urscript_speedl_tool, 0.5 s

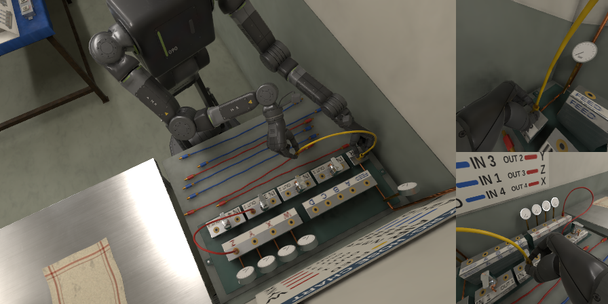R 173 881 344, 64 72 -27, -38 0 -93, 1, tips 15 36 124, 16 59 125, 6 45 63, -10 44 55, -22 42 51. L 443 1015 382, 5 70 -71, -100 6 -2, 0, tips 17 -37 123, 16 -59 126, 7 -46 62, -10 -43 55, -22 -42 50. Base. Camera 1076, -6 93 37, 100 7 0

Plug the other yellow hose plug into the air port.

speedl(in_tool([0.000, -0.001, -0.001, 0.00, 0.00, 0.00]), a=5) # right
rq_move(255) # right
set_thumb([0.000, 0.000, 0.000]) # right
set_index([0.000, 0.000, 0.000]) # right
set_middle([0.000, 0.000, 0.000]) # right
set_ring([0.000, 0.000, 0.000]) # right
set_little([0.000, 0.000, 0.000]) # right
speedl(in_tool([-0.008, 0.003, 0.006, -0.01, 0.00, -0.01]), a=5) # left
rq_move(255) # left
set_thumb([0.000, 0.000, 0.000]) # left
set_index([0.000, 0.000, 0.000]) # left
set_middle([0.000, 0.000, 0.000]) # left
set_ring([0.000, 0.000, 0.000]) # left
set_little([0.000, 0.000, 0.000]) # left
set_base([0.000, 0.000, 0.000])
